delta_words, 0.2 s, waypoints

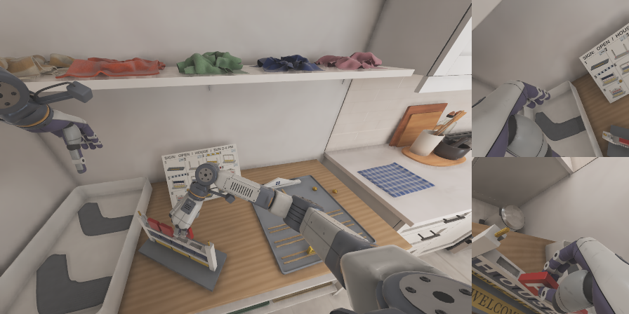R -175 523 308, -29 95 12, -41 -1 -91, 8, tips 15 35 125, 23 58 125, 7 57 126, -10 43 56, -22 41 51. L -386 234 342, 0 100 0, 37 0 -93, 96, tips 15 12 123, 21 -106 124, 4 -106 125, -13 -107 122, -28 -104 102. Base. Head -22 35. Camera 744, 0 57 82, 100 0 0

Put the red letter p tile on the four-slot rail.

R left 22 down 7 near 5 ccw 2 close 8t501511496i499495498m499493497r500500500l500500500 L right 1 tipaway 0 B500500500
